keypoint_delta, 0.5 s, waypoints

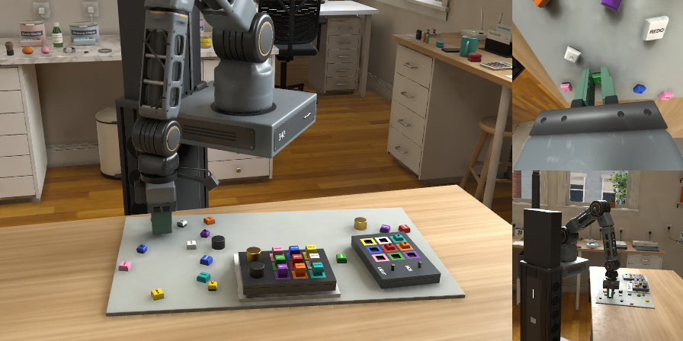R -182 565 1076, 0 100 0, 19 0 -98, 14. Base. Camera 1392, 0 38 92, 100 -1 0

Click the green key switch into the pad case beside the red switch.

R567444482502500487497500515 B501500499
